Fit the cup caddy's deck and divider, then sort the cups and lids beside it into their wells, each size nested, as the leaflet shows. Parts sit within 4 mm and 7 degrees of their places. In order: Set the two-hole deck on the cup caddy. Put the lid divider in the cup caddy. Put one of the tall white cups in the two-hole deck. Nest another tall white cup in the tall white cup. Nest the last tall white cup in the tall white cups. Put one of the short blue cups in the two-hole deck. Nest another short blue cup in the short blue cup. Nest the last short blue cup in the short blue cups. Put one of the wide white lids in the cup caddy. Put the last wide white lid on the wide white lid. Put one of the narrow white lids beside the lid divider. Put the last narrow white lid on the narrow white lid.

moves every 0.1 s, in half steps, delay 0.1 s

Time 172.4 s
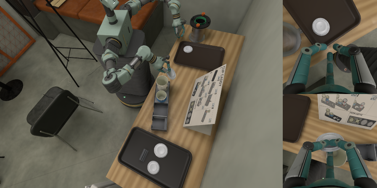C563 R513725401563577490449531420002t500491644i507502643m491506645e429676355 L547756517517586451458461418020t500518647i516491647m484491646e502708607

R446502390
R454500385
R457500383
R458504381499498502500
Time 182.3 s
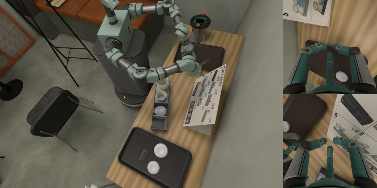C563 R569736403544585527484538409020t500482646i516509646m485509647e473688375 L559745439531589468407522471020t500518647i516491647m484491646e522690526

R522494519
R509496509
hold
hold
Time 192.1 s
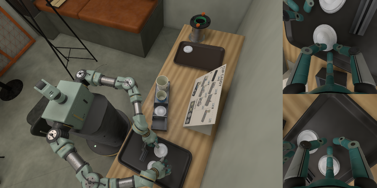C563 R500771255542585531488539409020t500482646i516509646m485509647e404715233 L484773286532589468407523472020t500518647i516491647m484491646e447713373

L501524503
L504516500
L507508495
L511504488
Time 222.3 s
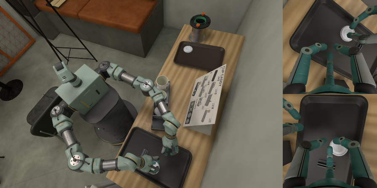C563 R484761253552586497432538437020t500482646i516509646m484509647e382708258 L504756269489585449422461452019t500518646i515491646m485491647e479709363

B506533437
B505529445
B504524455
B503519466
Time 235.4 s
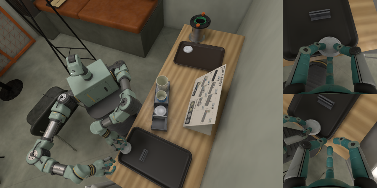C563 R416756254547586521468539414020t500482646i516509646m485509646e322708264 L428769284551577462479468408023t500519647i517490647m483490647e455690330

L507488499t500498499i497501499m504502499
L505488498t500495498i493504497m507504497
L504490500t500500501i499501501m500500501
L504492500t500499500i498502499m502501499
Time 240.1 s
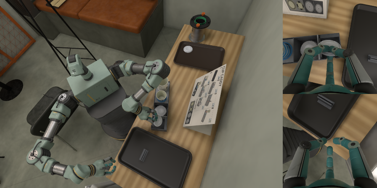C563 R417756254547586521468539414020t500482646i516509646m485509646e322708264 L487751325562577484517467407002t500505646i508496644m489494646e499675374

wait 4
L501512503
L503526504
L503538504
L501540503
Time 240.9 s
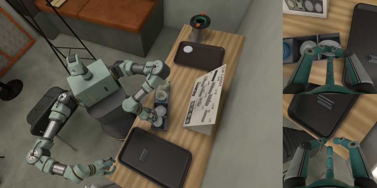C563 R417756254547586521468539414020t500482646i516509646m485509646e322708264 L487754325562577484516467407002t500505646i508496644m489494646e499676373

L501538503
L501538503
L501534503
L499530502t501494497i494503497m508507495
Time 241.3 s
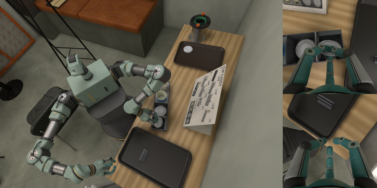C563 R417756254547586521468539414020t500482646i516509646m485509646e322708264 L487761325562577484516467407002t500505646i508496644m489494646e500681370

L499520502498502499500t500498499i498501499m503503498
L500510500498504499500t500501500i501500500m499500500
L503502499496506498500t500502500i502499500m498499500
L503500499497508496500t500503500i503498500m497499500
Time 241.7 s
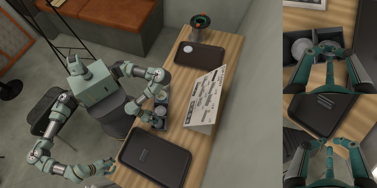C563 R417756254547586521468539414020t500482646i516509646m485509646e322708264 L487766325562576483515467407004t500506646i509496644m488494646e501684368

L504500497496510495500t500504500i503498500m497498500
L502502496497510494500t500517500i511493501m490494500
L503502495497512494500t500524500i519488502m483490500
L502502496498512495500t500526500i525485502m478487500
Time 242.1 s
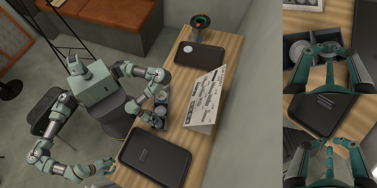C563 R417756254547586521468539414020t500482646i516509646m485509646e322708264 L488766324564574477508464407021t500516646i515492645m482490646e500684368

L504502497497510496500t500525500i523486501m479487500
L503502499497508496500i514492500m488492500
L501502498497508496500i506496500
L498504499497506496500m499499500
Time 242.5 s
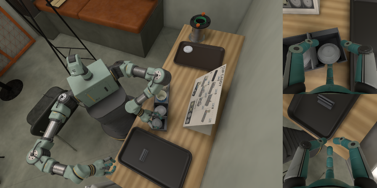C563 R417756254547586521468539414020t500482646i516509646m485509646e322708264 L488767323564572473502463407072t500543646i538478646m461478646e501684368

R499498502 L495504502
L494504503
L492504502
L492506502
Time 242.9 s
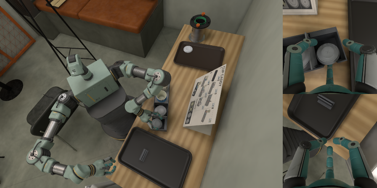C563 R417756254547586521468539414020t500482646i516509646m485509646e322708264 L488768323564571470499462407076t500546646i540477646m460477646e500685367

L492506502500502500500
L491504504
L491502504
L489502503
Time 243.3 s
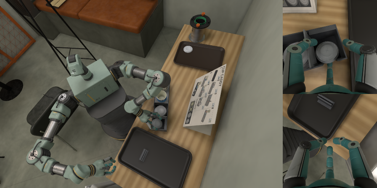C563 R417756254547586521468539414020t500482646i516509646m485509646e322708264 L486769323564571470498462407076t500546646i540477646m460477646e499686365

L489500503
L488500505
L488500505
L486500504
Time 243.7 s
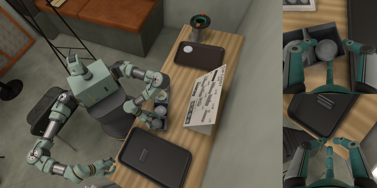C563 R417756254547586521468539414020t500482646i516509646m485509646e322708264 L484770323564571470498462407076t500546646i540477646m460477646e498686363

L487500502
L489498503
L494498503
hold
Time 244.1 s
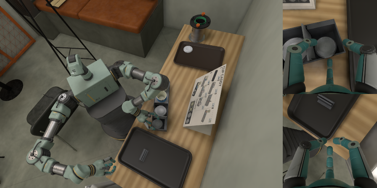C563 R416756254547586521468539414020t500482646i516509646m485509646e322708264 L482770323564571470498462407076t500546646i540477646m460477646e497686361

hold
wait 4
L505500503
L511500504
L516500504500498500500
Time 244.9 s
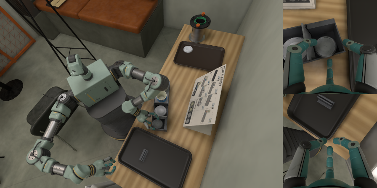C563 R416756254547586521468539414020t500482646i516509646m485509646e322708264 L482770323564571470498462407076t500546646i540477646m460477646e497686361

L515498501
L514498499
L513498498
hold
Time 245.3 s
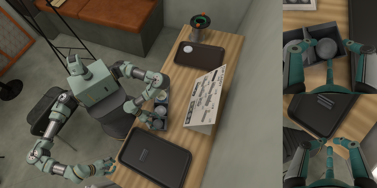C563 R417756254547586521468539414020t500482646i516509646m485509646e322708264 L485771323564571471499462407076t500546646i540477646m460477646e499687363

hold
hold
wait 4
R517496511500498500500 L496486498
R535494519500496500500 L493470496500502500500
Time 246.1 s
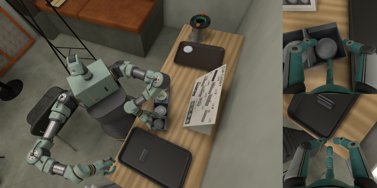C563 R417756254547586521468539414020t500482646i516509646m485509646e322708264 L486770323564571471499462407076t500546646i540477646m460477646e499687364

R557492529498492499500 L494452494
R571492537498490499500 L495438497t500496500i497502500m503502500
R587490546500488500500 L496416498501502503500t500488500i490506500m510506500
R599488552500486500500 L499398502501506507500i490506500
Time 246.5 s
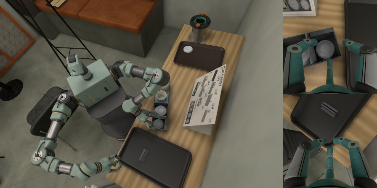C563 R427755259546586523472539412020t500482646i516509646m485509646e329707263 L485762322564571470498463407073t500544646i539478647m461477646e498682366

R607488554500486500500 L508388498499514513500t500488500i490506500m510506500
R611488556498486499500 L518386492500522521500t500488500i490506500m510506500
R611488556498486499500 L528386483500528525500t500489500i490506500m510506500
R611488556501484498500 L530390478501532528500t500489500i490506500m510506500
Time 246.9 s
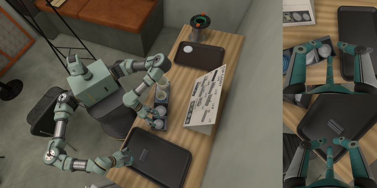C563 R447754269544586527480539410020t500482646i516509646m485509646e349706264 L486742320554577465493463407044t500529646i526485647m473485647e502672382

R609490555501484498500 L529400477502530526500t500498500i495503500m505503500
R607490554501486498500 L524412477501526523500t500496499i495503498m505503498
R605490553498486499500 L517432482499520518500t500497500i497502500m502501500
R604488552498486499500 L511450488500514512500t500498499i497502499m503502499
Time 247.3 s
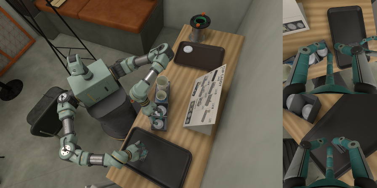C563 R467752278541585532489539409020t500482646i516509646m485509646e370705269 L491725316534584458483462409027t500522646i519489646m481489646e507672400

R596488550498486499500 L506472494499508506500t500495498i493504497m507504497
R583490544499488497500 L499486497t500500501i500499500m501500500
R561492534499492497500 Lt500497500i496502499m503502499
R542494523 Lt500501501i501499502m498499502
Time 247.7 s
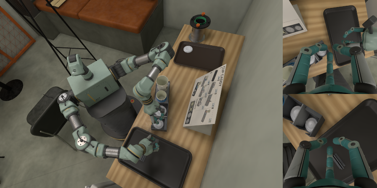C563 R485751287538585535498539408020t500482646i516509646m485509646e391705281 L492721314528585456480461410019t500519646i515491645m485491645e507673403

R521496512500498500500 Lt500498499i498501500m501501500
R506496506 Lt500495498i494504497m507504497
Lt500499500i499501500m501500500
Lt500497499i495503498m504502498
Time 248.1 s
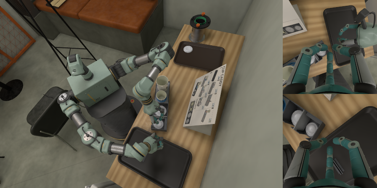C563 R489750289538585536499539408020t500482646i516509646m485509646e399705287 L492721314528585456480460410013t500515645i512493644m488493644e507673403

Lt500504502i504498503m495497503
Lt500503501i504498502m497498502
hold
R495498502 Lt500501501
R491498500 L494496499
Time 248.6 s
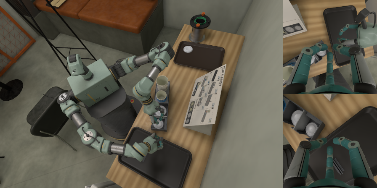C563 R489750289538585536499539408020t500482646i516509646m485509646e399705287 L492721314528585456480461410019t500518646i515492646m485491646e507673403

hold
hold
hold
hold
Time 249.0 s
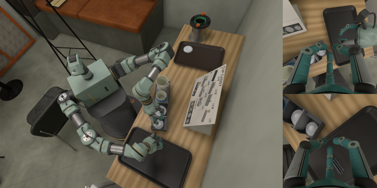C563 R489750289538585536499539408020t500482646i516509646m485509646e398705286 L492721314528585456480461410020t500518647i515491647m485491646e507673402

B500501500
B498505503
B496511507
L499498506500500500500 B493518511
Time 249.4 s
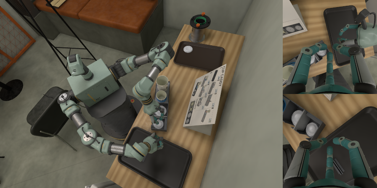C563 R490751290538585536500539408020t500482646i516509646m485509646e399705287 L493721315529585457480461410020t500518647i515491647m485491646e508673403

L502498508 B490525515
B487532520
B485538524
B483544527
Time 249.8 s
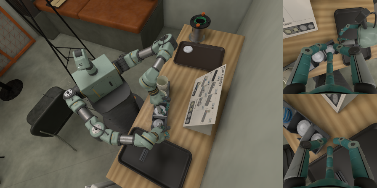C563 R504750310536585538505539408020t500482646i516509646m485509646e414705301 L506721335531585459486461409020t500518647i515491647m485491646e515673425

B481549530
B478553533
B476557535
B475561537
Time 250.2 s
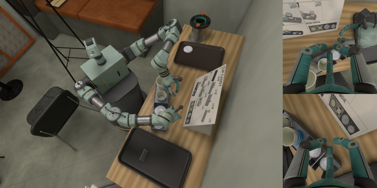C563 R525751343531585541514539409020t500482646i516509646m485509646e436705326 L524721368535585462495461408020t500518647i515491647m485491646e525673458

B474563539
B473565540
B473566541
B473566541
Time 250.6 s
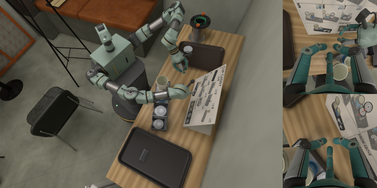C563 R544750380527585544523539411020t500482646i516509646m485509646e454705350 L541721406539585465504461408020t500518647i515491647m485491646e531673490

B473565541
B473564540
B474562538
B476559537
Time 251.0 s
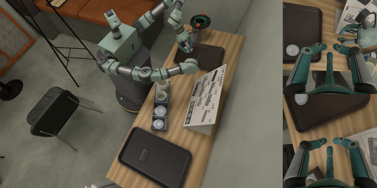C563 R563750432521586548535539415020t500482646i516509646m485509646e480705394 L555721456543585471517461410020t500518647i515491647m485491646e535673543

B478556535
B479552532
B481547529
B483541526
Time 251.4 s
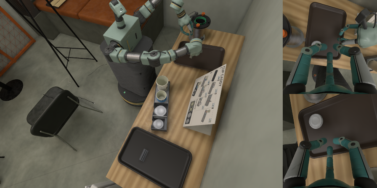C563 R572751470516586549543539419020t500482646i516509646m485509646e493705424 L562721494546585475526461412020t500518647i515491647m485491646e533672578

B486536522
B489530518
B491523514
B494515510
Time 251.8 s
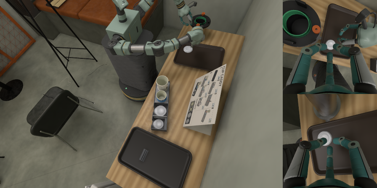C563 R575750493513586550548539421020t500482646i516509646m485509646e499705442 L564721516547585478531461413020t500518647i515491647m485491646e531672598

L496496495 B497508505
hold
hold
hold
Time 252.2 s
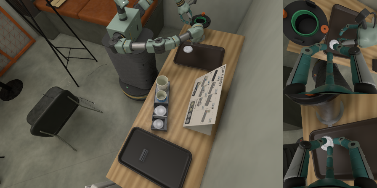C563 R575750495513585550549539422020t500482646i516509646m485509646e500705445 L564721518547585479531461413020t500518647i515491647m485491646e530672601

hold
hold
hold
hold
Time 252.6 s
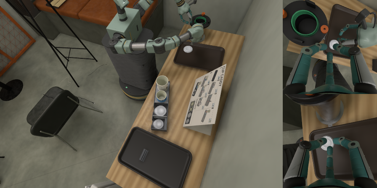C563 R575750496513586550549539422020t500482646i516509646m485509646e500705445 L564721519547585478531461414020t500518647i515491647m485491646e530673602

hold
R494512490 L482498504
R492528482500502500500 L465500513
R491550470500504500500 L444506519
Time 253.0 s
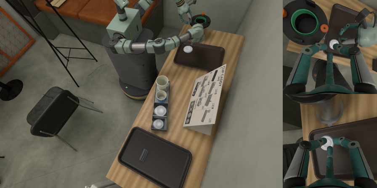C563 R575753495513585550548539422020t500482646i516509646m485509646e500706444 L562721520547585478531461414020t500518647i515491647m485491646e529672603

R490562465500506500500 L428516522
R492566466 L425542520500502500500
R493562476 L432568515
R495554488 L461592504502502501500
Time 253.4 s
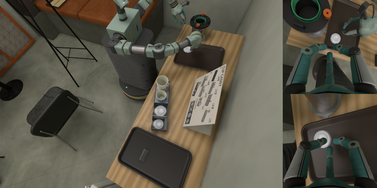C563 R574764489514585550546539420020t500482646i516509646m485509646e498713438 L550728524548585478531460413020t500518647i515491647m485491646e529675606

R496546495 L491602491502502501500
R496526498 L513610480
R496510498 L521612475500504500500e543556464
L527604472
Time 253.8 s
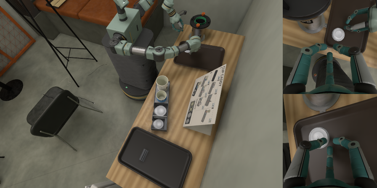C563 R574771488514585550546539420020t500482646i516509646m485509646e498717437 L550748521547586478530461413020t500518647i515491647m485491646e536684601

L533588470
L547564464
L558546461
L553538465
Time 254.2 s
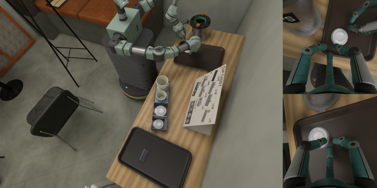C563 R574771488514586550546539420020t500482646i516509646m485509646e498717437 L557761516547585477529461413020t500518647i515491647m485491646e540690596

L537540475
L518538487
L505534496
L498522499
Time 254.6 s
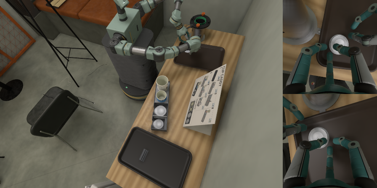C563 R574771488514586550546539420020t500482646i516509646m485509646e498717437 L564769512547585477529461412020t500518647i515491647m485491646e543696592

hold
hold
hold
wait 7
R495508502501502498500 L496508498
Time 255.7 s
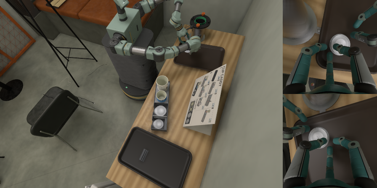C563 R574771488514586550546539420020t500482646i516509646m485509646e498717437 L564771512547585477529461413020t500518647i515491647m485491646e544698591

R495518502 L496518498
R495524502 L496524498
R497522501 L498520499500502500500
R497516501 L498516499
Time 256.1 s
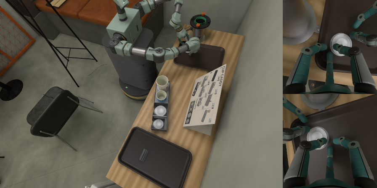C563 R574774489515585550546539420020t500482646i516509646m485509646e498719436 L564774511547585477529461412020t500518647i515491647m485491646e545700591

R496510500500500500500 L498510499
R495504502 L499504497
R494500503 L498500495
R493498505 L501498489
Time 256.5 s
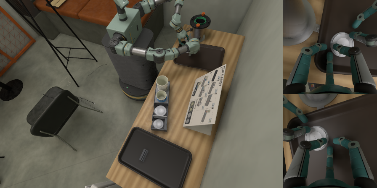C563 R574777489515585550546539420020t500482646i516509646m485509646e498721437 L564777511546585477528461412020t500518647i515491647m485491646e545702591

R492498507 L503498486e503496481
R492498507 L503498486
R493498505 L501498489
Rm499500501
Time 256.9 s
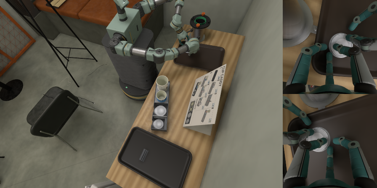C563 R573777490515585550546539420020t500482646i516509646m486510646e498721436 L565777509546586477528461412020t500518647i515491647m486489646e545701588

R495498504 Lm498502501
R496496503m498498501 L498496499m497503501
R496494503 L498494499m497504501
R496494503m498496500 L499492497
R495490502 L499490497m497504500
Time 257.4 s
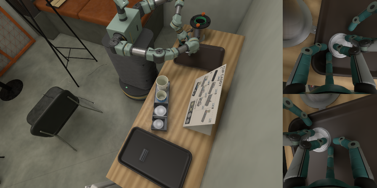C563 R573776490515585550546539420020t500482646i516509646m485511647e498721436 L565777509546586477528461412020t500518647i515491647m485489647e545701588

R495488502 L499488497m498505500
R495488502m499494499 L498486499
R495490502 Lm499506499
Rm499493499 Lm500506499
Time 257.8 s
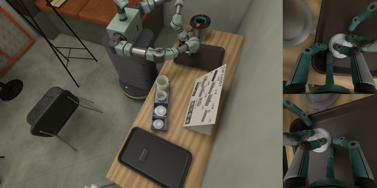C563 R573775490515585550546539420021t500482646i516509646m484511647e498720436 L565775509546586477528461412022t500518647i515491647m483489648e545700588

L499496497
Lm501507498
Rm500493499
R494496503 L497494496
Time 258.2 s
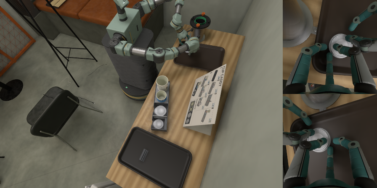C563 R573775490515585550546539420021t500482646i516509646m484511647e498720436 L565775509546586477528461412021t500518647i515491647m483489647e545700588

R485490503 L488488493m501507498
R473484499m500492499 L478482490
R462478495501504503500 L469478485499502502500m501508499
R456478492502508505500 L467476484500508504500m500508499
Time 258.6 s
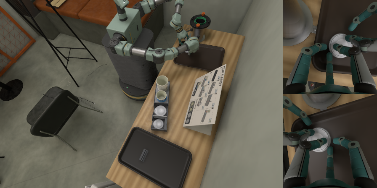C563 R572774490515586550546538420021t500482646i516509646m484511647e497719434 L563774509546586477528462412020t500518647i515491647m484490646e545699588

R456482492502512508500m501491498 L471478486501512507500
R460488494503516511500 L476482489500518509500
R463492493503520515500m501490498 L481488489499522511500m500509499
R464496494502524517500 L486492488499524513500
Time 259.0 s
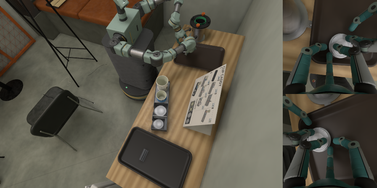C563 R564771487515586549537541416021t500482646i516509646m484511647e493716425 L557771507540588475523464410020t500518647i515491647m485490647e544697589

R464498494502526517500 L489494487499526515500
R464500494502528517500m500490498 L491494488499526515500m500510498
R464500494504528518500 L491494488498528517500
R466500495504526518500 L492496486498528517500m501511497
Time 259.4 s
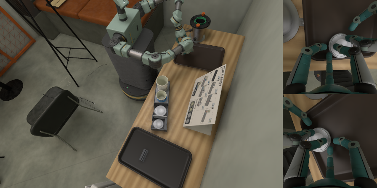C563 R559771486514587547521544413020t500482646i516509646m485510647e491715421 L555770506528591470513466407021t500518647i515491647m484489648e544698591

R466500495504526518500m500489498 L492496486498528517500m500511497
R466500495502526517500 L490498485500528516500m500512497
R468498496503526515500 L490498485499526515500
R469498499503526515500 L490498485499524515500
